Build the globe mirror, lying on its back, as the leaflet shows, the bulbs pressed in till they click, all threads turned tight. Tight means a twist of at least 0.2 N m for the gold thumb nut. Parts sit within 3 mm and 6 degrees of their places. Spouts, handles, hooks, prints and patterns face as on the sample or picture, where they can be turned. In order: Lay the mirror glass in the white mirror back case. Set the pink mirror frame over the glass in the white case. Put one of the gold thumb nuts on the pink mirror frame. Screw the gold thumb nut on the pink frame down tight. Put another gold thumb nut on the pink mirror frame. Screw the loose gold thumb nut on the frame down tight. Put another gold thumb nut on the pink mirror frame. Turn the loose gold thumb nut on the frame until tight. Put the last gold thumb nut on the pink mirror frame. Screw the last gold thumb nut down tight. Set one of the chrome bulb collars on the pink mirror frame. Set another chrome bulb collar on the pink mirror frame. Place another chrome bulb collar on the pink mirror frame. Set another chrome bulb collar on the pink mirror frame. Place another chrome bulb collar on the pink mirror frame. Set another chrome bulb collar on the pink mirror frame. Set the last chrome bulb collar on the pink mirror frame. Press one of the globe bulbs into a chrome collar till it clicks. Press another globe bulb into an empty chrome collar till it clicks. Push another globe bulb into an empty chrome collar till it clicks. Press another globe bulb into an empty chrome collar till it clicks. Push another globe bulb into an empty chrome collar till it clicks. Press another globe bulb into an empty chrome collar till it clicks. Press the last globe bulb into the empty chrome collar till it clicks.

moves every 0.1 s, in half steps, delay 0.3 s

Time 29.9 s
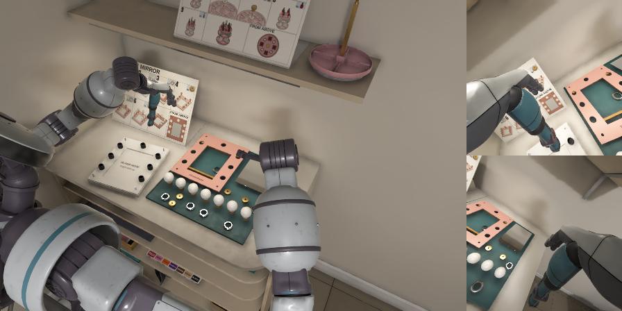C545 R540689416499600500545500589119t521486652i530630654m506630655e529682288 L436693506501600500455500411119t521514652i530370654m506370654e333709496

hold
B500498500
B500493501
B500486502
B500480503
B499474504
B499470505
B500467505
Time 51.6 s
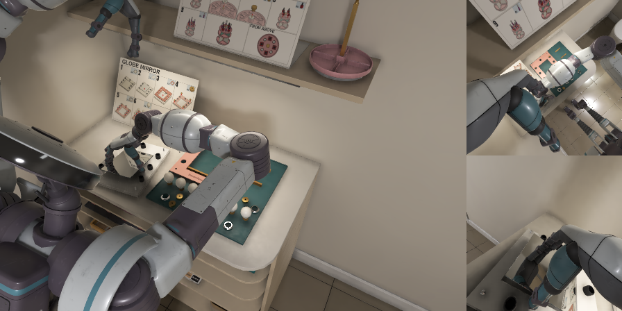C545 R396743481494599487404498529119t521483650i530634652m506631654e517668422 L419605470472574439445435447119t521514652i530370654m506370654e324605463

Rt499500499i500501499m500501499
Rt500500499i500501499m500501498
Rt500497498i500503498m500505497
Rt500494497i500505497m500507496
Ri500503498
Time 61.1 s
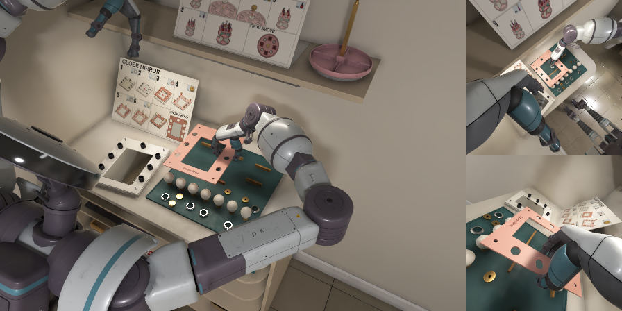C545 R499724480500600500410500544049t521523653i533592655m509593654e562663367 L419605470472574439445435447119t521514652i530370654m506370654e324605463

R422484448499496502500t502521496m500489497e502486491
R419488457e497486505
R413492467499496502500e494488518
R410490478e488486534
R406492489e483488546
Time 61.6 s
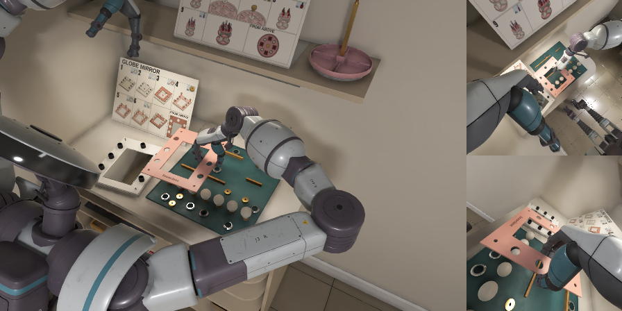C545 R482716464501600501409500542049t521523653i533592655m509593654e564658360 L419605470472574439445435447119t521514652i530370654m506370654e324605463

R407496499501496504500e477490554
R408502511e468488566
R410504521500498502500e461490574
R413506533500498502500e458496577
R416508542501496504500e452498578
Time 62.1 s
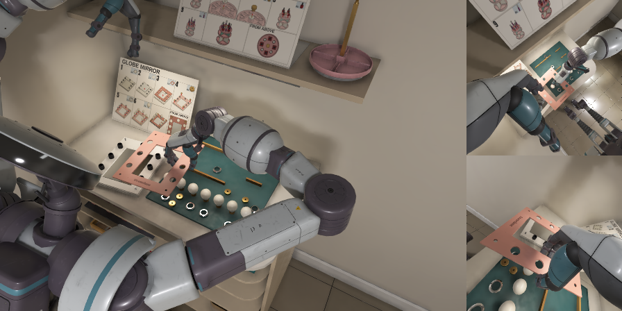C545 R457715459500600500408500539049t521523653i534592655m510593654e560654370 L419605470472574439445435447119t521514652i530370654m506370654e324605463

R422512551e450500577
R430516555502498501500e447510574
R435522562502498501500e444514572
R444530564500496502500e449524565
R461534558e457524550
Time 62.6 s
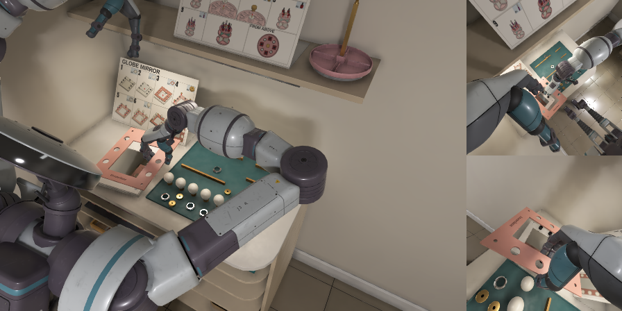C545 R434717468500600499407500537049t521523653i534592655m510593654e547652392 L419605470472574439445435447119t521514652i530370654m506370654e324605463

R474538542502498501500
R488530526503498503500
R496528509
R501514504502498501500
hold
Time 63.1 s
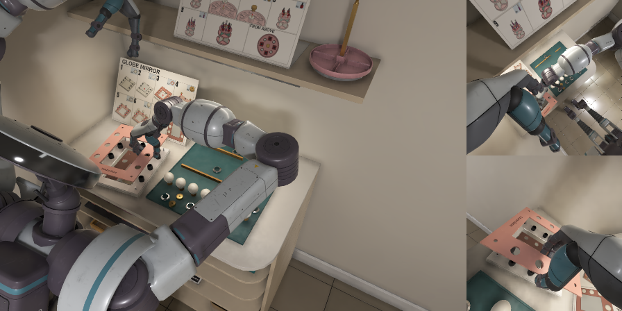C545 R422725483500600499406501535049t521523653i534592655m510593654e534656408 L419605471472574439445435447119t521514652i530370654m506370654e324605463

hold
hold
R502504500501502504500
R502512500
R502518500500500506500
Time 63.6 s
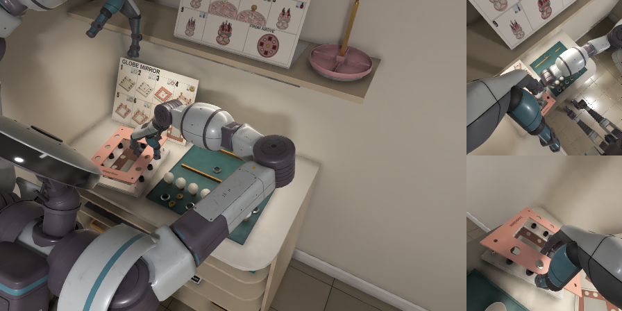C545 R420730485500600500406500533049t521523653i534592655m510593654e533660409 L419605470472574439445435447119t521514652i530370654m506370654e324605463

R502522500
R502528500499500504500e502518500
R500530500499500504500
R500528500
R502524500
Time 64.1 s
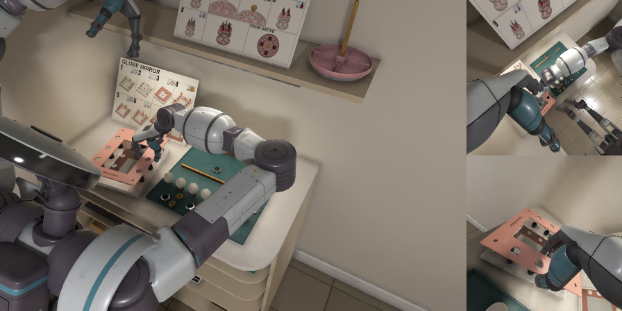C545 R421734485497600500406497534049t521523653i534592655m510593654e534664408 L419605470472574439445435447119t521514652i530370654m506370654e324605463

R502520500
R500516500
R500510500
R500504500
R500500500
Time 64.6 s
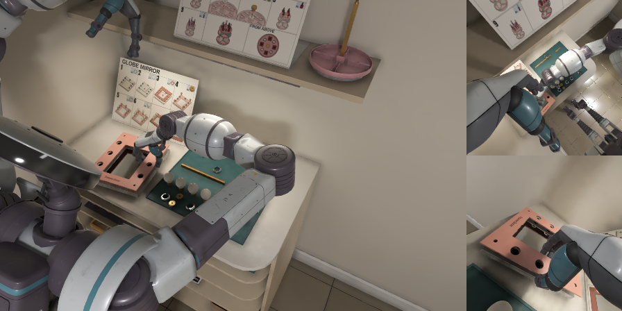C545 R421741485496600499406496534049t521523653i534592655m510593654e534668409 L419605470472574439445435447119t521514652i530370654m506370654e324605463

hold
hold
R500500500500500500500t501511499i500494499m499494499
Rt501500500i500499500m500499500
Rt500499500i500501500m500501500
hold
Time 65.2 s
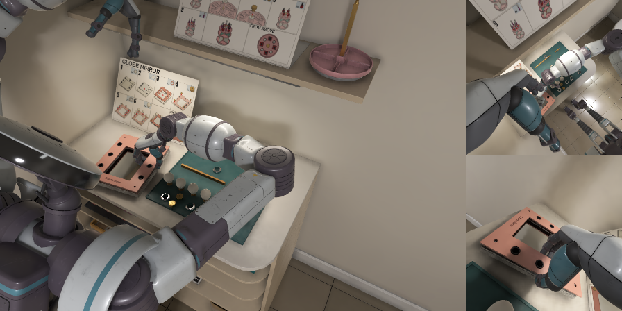C545 R421743485496600499406496534050t521523653i534592655m510593654e534669409 L419605470472574439445435447119t521514652i530370654m506370654e324605463

Rt499500500i500501500m500501500
R500500500i500502500m500501500
Rt500496500i500505500m500505500
Rt500495500i500506500m500506500
hold
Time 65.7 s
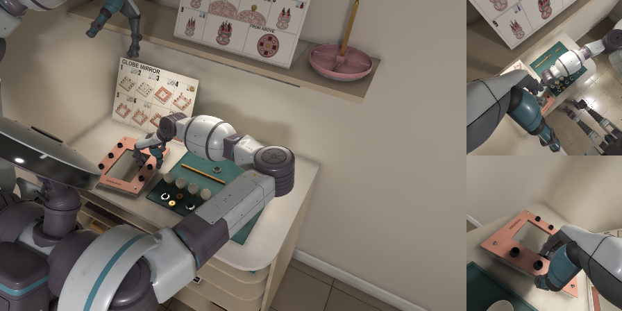C545 R421743485496600499406496534053t521521653i534594655m510594655e534669409 L419605470472574439445435447119t521514652i530370654m506370654e324605463

hold
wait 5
R500498500
R500490500
R500480500e500482500
R500472500
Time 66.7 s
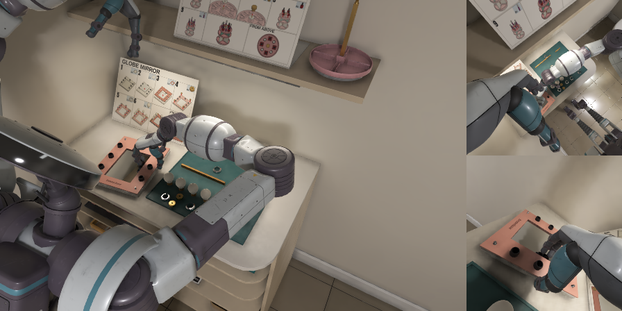C545 R421743485496600499406496534064t521516653i534600655m510600655e534669409 L419605470472574439445435447119t521514652i530370654m506370654e324605463

R500462500
R500468498
R500484500
R500496500
hold
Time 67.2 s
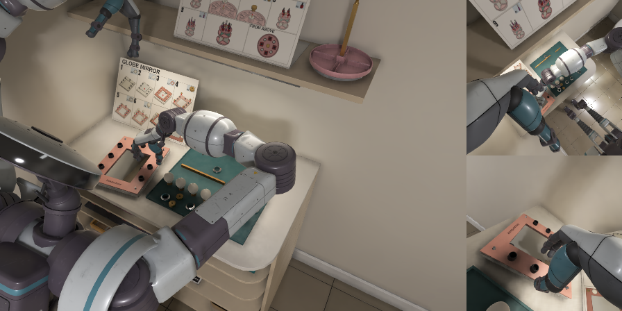C545 R421736485496600499406496534064t521516653i534600655m510600655e534666408 L419605470472574439445435447119t521514652i530370654m506370654e324605463

hold
R509494496t501505500i500496500m499496500
R523488492t501509500i500493500m499492500
R542488485500500498500t500511500i500490500m500490500e529490470
R558492477t500510500i500494500m500494500e537490459
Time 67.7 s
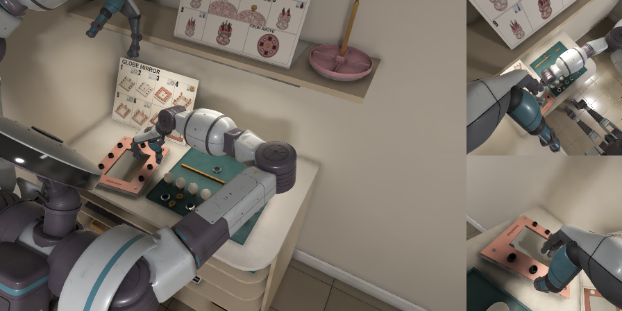C545 R421734485496600499406496534064t521516653i534600655m510600655e534665408 L419605470472574439445435447119t521514652i530370654m506370654e324605463

R575494470t500503500i500494500m500494500e550498444
R588496465500500500500t500503500i500495500e557508432
R598498464t500502499i500497499m500498499e559508423
R604498461500498498500t501510498i499495499m500495498e556508420
R604500461t500499500i500499500m500499500e551506419
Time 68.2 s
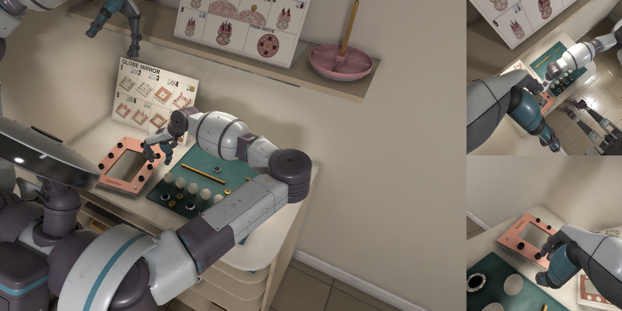C545 R436732479497600499406497534040t521528653i534589655m509588655e543663399 L419605470472574439445435447119t521514652i530370654m506370654e324605463

R603502459t500504500i500497500m500497500e548506415
R604500461500500498500t499496501i500502501m500502501e543504417
R605502460i500502500e537508418
R605502460i500502500e532508417
R604506461t500499500e528508423
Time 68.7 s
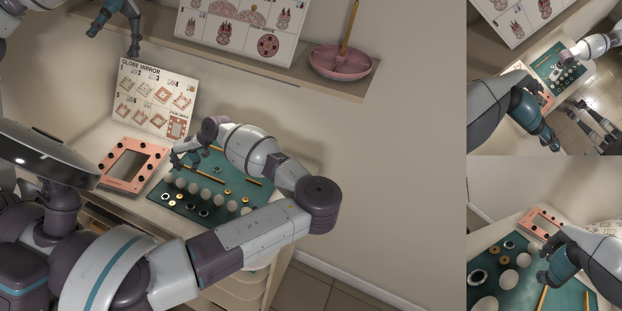C545 R464732468497600500406497533031t522533653i534584654m509584654e558666377 L419605470472574439445435447119t521514652i530370654m506370654e324605463

R598510462500498498500e523508428
R589512467e517508438
R574510475500500498500
R557520479
R536520487
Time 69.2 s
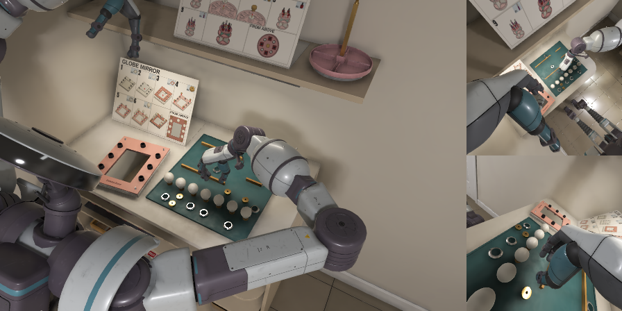C545 R491733457498600501405498532036t521530653i533586654m509586654e566668354 L419605470472574439445435447119t521514652i530370654m506370654e324606463

R519520493500500498500
R508512498
hold
hold
R498508500500500498500t500502500i500499500m500498500
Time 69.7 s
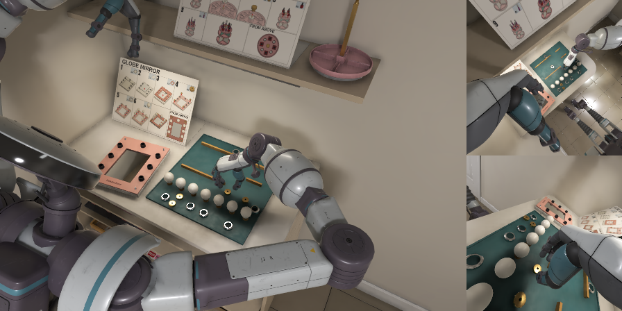C545 R502738453499600501406498533036t521530653i533586654m509586654e569671345 L419605470472574439445435447119t521514652i530370654m506370654e324605463

R498518500t500501500i500499500m500499500
R496526501500500498500t500505499i500498499m500498499
R498528500t500501500i500499500m500499500e498502509
R498526500i500501500
R500520500t500503500i500499500m500498500
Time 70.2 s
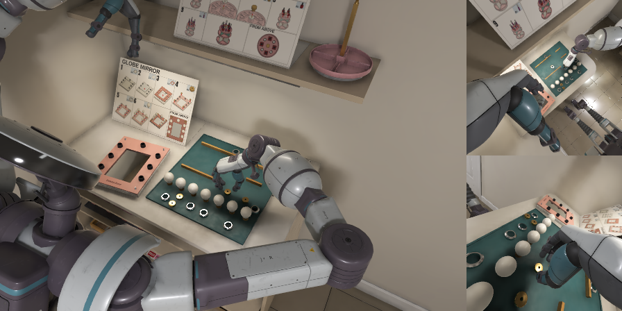C545 R502740453500600500406500533034t521531653i533585654m509585654e568671345 L419605470472574439445435447119t521514652i530370654m506370654e324605463

R500514500t500500501i500500501m500499500
R500508500t500503500i500496500m500496500
Rt500506500i500493500m500493500
Rt500505500i500490500m500490500
R500500500t500504500i500495500m500495500
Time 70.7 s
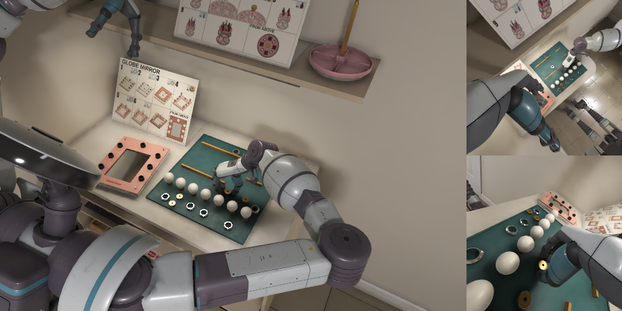C545 R502746453500600500406500533030t521534653i533584654m509583654e568673346 L419605470472574439445435447119t521514652i530370654m506370654e324605463

Rt500501500i500499500m500501500
Rt501506498i500499499m500500499
Rt501510497i499497498m500497498
Rt501511497i499494498m500495498
hold
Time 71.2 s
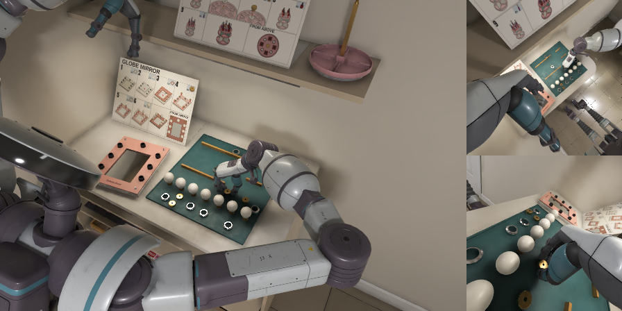C545 R502746453500600500406500533019t521537654i534578655m509576654e568673346 L419605470472574439445435447119t521514652i530370654m506370654e324605463

hold
R500492500
R498482500
R491470506
R481464515
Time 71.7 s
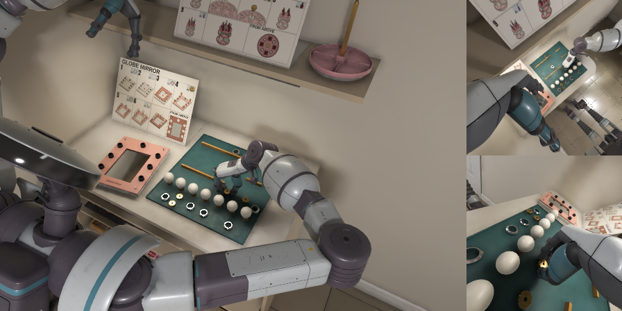C545 R502746453500600500406500533016t522540653i534578654m509575654e568673346 L419605470472574439445435447119t521514652i530370654m506370654e324605463

R459468531e489484546
R440476548e481484571
R427482560e476488583
R418486565500500500500e470492590
R414488566e463492596
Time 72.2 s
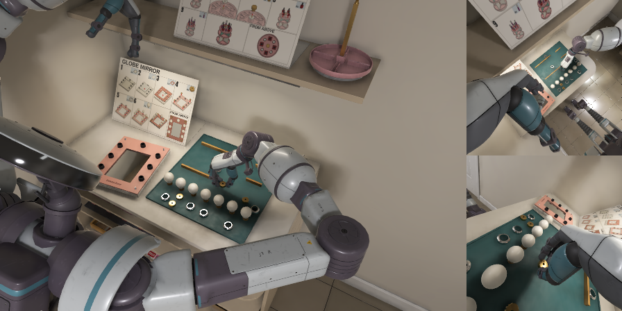C545 R496739458500600500405500533016t522540653i534578654m509575654e567670350 L419605470472574439445435447119t521514652i530370654m506370654e324605463

R414488568e459492591
R414490566e455494590
R414492568e451494589
R414494568e448496586
R414492568e441494585
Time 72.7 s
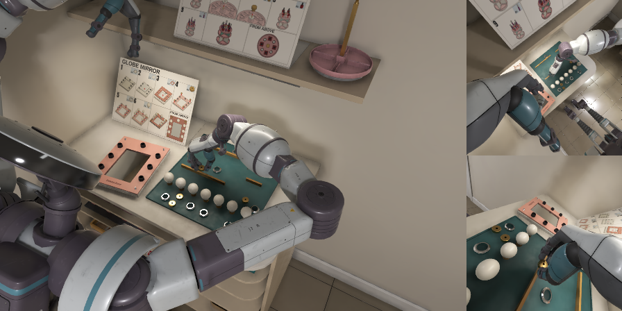C545 R473735476501600499405501532016t522540653i534578654m509575654e559668375 L419605470472574439445435447119t521514652i530370654m506370654e324605463

R414494566e439498582
R416496565e436500579
R419500562e433502575
R427500560502498500500e436500564
R438506549e445504551
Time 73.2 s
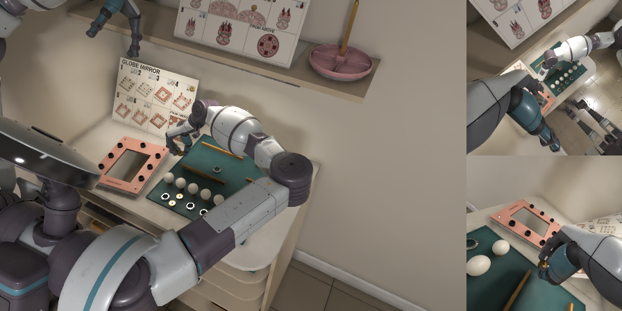C545 R450733494501600499405501532016t522540653i534578654m509575654e544666398 L419605470472574439445435447119t521514652i530370654m506370654e324605463

R450510540e456508538
R467514525e471510524
R483514515e485508512
R495510505
hold
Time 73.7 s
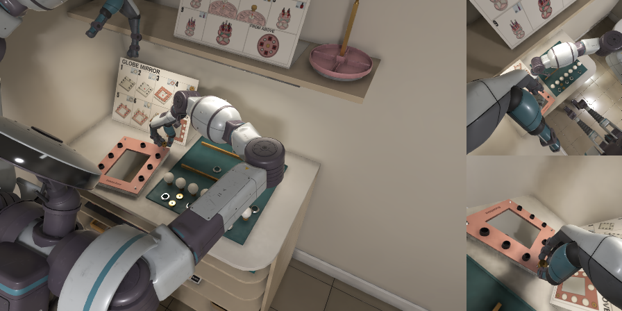C545 R433735508501600499405501532016t522540653i534578654m509575654e527667415 L419605470472574439445435447119t521514652i530370654m506370654e324605463

hold
hold
R499504496500500502500
R498508492
R500512494
